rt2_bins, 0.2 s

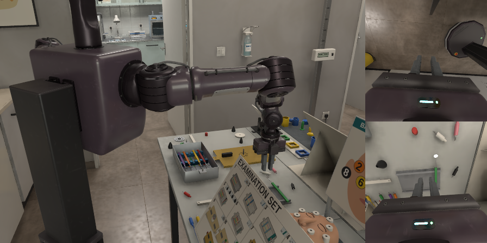R 513 -383 103, 0 0 -100, 71 -70 0, 16. L 458 345 164, 0 1 -100, -70 -71 -1, 24. Base. Camera -484 -684 709, 76 53 -38, 56 -83 -3

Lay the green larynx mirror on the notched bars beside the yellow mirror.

0 123 97 123 128 127 128 218 128 128 128 128 128 128 199 128 128 128
